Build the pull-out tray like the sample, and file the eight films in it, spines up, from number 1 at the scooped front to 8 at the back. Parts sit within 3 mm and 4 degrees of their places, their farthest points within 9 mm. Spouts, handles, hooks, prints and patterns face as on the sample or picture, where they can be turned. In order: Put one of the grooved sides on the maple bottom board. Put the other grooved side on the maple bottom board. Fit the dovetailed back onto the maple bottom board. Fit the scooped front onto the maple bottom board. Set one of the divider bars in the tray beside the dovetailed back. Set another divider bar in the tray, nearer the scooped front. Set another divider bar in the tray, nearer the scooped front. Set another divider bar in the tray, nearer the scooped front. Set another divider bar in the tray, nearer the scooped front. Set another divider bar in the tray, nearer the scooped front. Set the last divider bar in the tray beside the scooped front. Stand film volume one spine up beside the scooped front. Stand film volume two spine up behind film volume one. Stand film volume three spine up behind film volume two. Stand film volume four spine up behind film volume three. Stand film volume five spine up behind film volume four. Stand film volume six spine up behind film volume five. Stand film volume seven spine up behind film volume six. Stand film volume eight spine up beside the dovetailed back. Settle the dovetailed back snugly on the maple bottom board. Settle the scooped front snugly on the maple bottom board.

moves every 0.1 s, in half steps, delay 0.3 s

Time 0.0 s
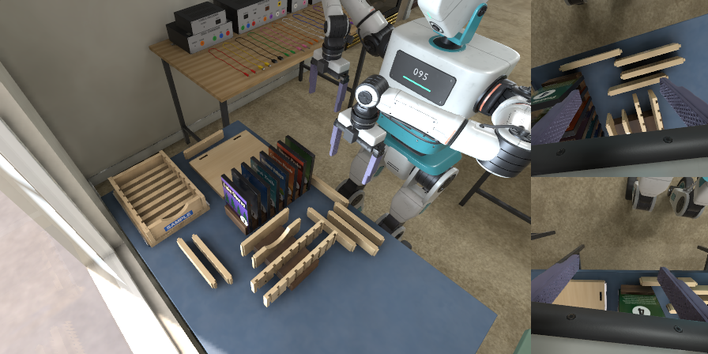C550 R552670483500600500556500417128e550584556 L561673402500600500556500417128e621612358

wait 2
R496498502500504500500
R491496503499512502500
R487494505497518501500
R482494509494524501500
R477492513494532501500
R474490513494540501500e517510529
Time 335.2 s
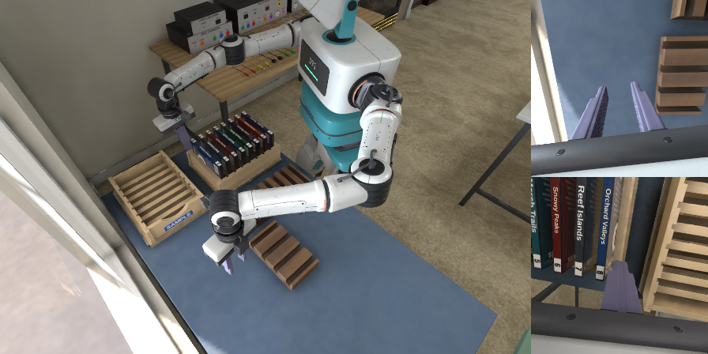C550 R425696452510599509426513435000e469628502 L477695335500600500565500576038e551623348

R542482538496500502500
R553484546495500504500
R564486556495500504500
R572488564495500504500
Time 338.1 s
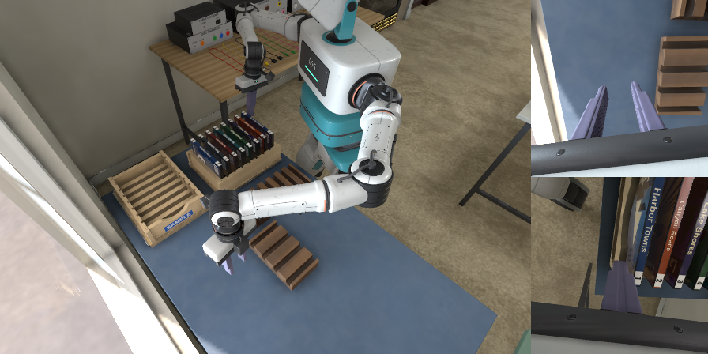C550 R481704502490599492426487434000e477635582 L477695335500600500565500576038e551623348

R497526498
R497522498
R498526499
R498528499
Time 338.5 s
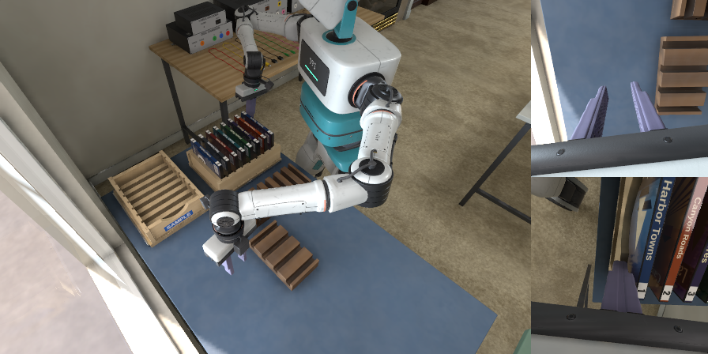C550 R480711501490599492426487434000e477638581 L477695335500600500565500576038e551623348

R497532498
R497534498
hold
R498524499
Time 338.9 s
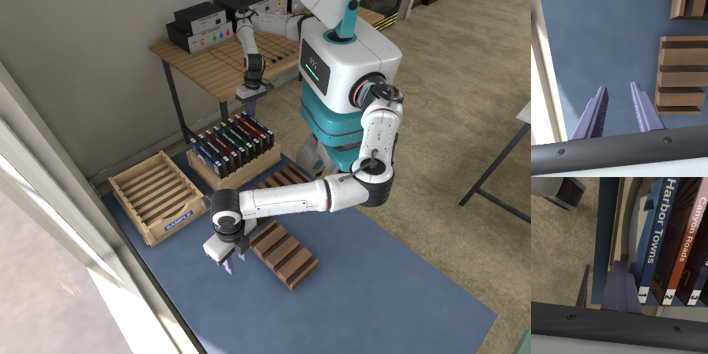C550 R480712501490599491426486434000e477638581 L478695335500600500565500576038e551623348

R499512502
R500508500
hold
hold
hold
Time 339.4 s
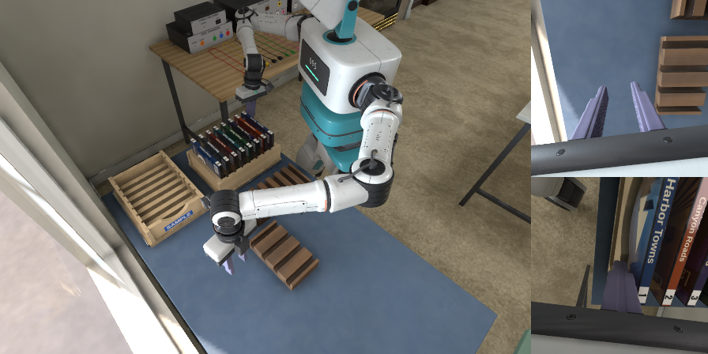C550 R480712501490599491426487434000e477639581 L477695335500600500565500576038e551623348

R500496500
R501484503
R502464504
R507448505
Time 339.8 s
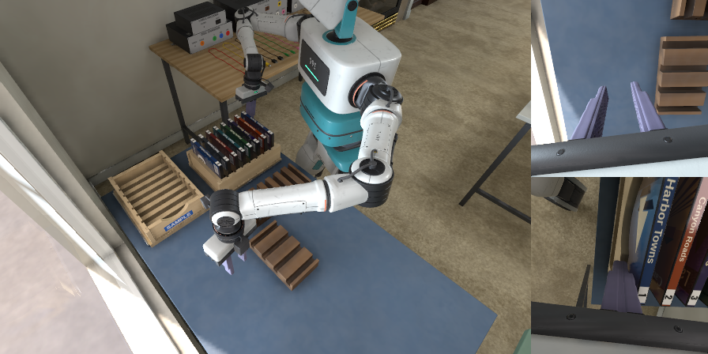C550 R480712501490599491426487434000e477638581 L477695335500600500565500576038e551623348

R507438505
R505434506
R499436504499500497500
R488440499497500493500
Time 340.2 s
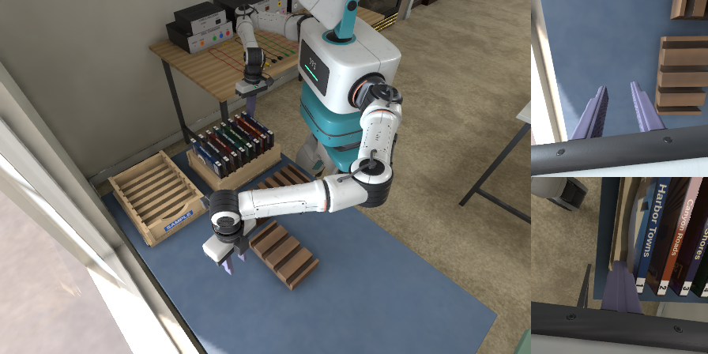C550 R481703502490599491426487434000e478634583 L477695335500600500565500576038e551623348

R464446489492498487500
R440454481486498478540e508486510 Le500502500
R422464473482498473540
R412472469480498472540
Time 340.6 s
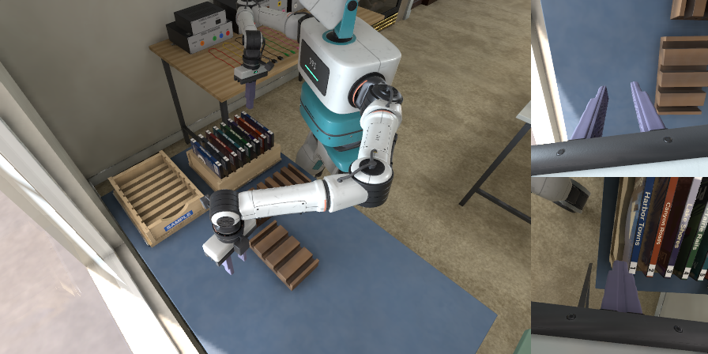C550 R479689502494599489426488434000e479629584 L477695335500600500565500576038e551623348

R409480469480498472540
R409484469479498474540
R417486472481498478524
R431490477486500481500
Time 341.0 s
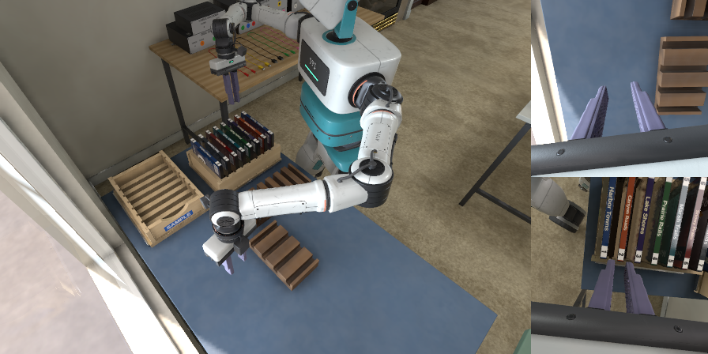C550 R462681496515596476425495434038e476629581 L477695335500600500565500576038e551623348

R451496483490502486500
R471500490493502493500
R488500496
hold
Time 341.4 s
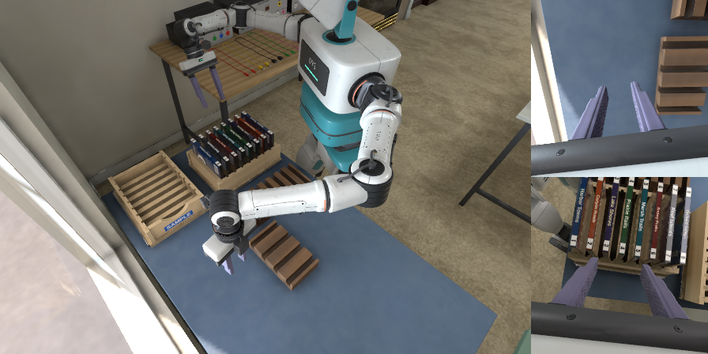C550 R445678491532588464425500434070e470632571 L477695335500600500565500576038e551623348

hold
hold
hold
hold
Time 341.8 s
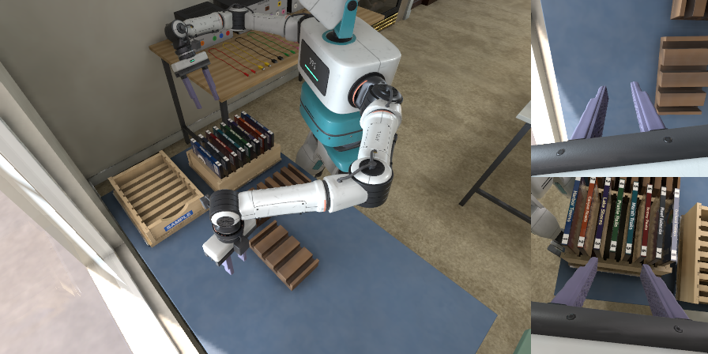C550 R443678490533586462425500434070e470632570 L477695335500600500565500576038e551623348

hold
hold
hold
hold
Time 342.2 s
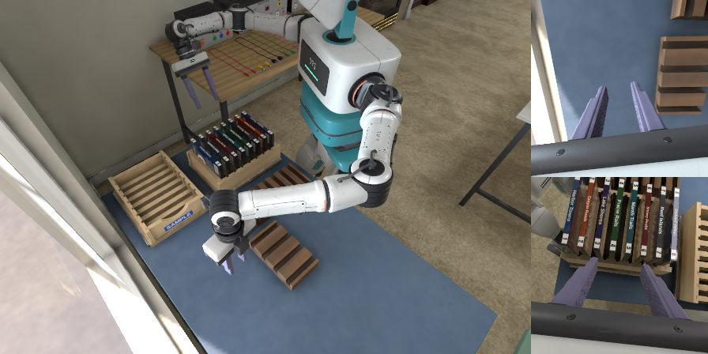C550 R443678490533587462425500434070e470632570 L477695335500600500565500576038e551623348

hold
hold
hold
hold
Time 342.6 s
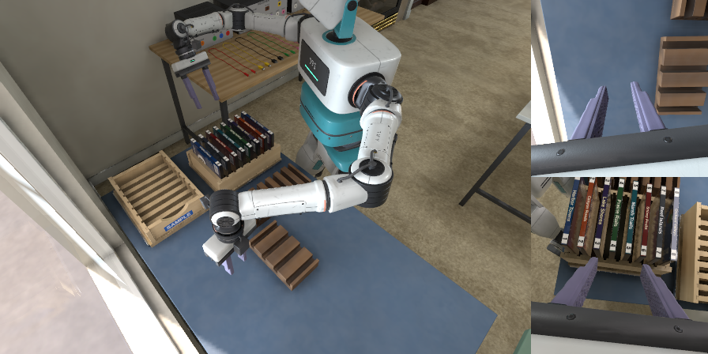C550 R443678490533587462425500434070e470632570 L477695335500600500565500576038e551623348

done
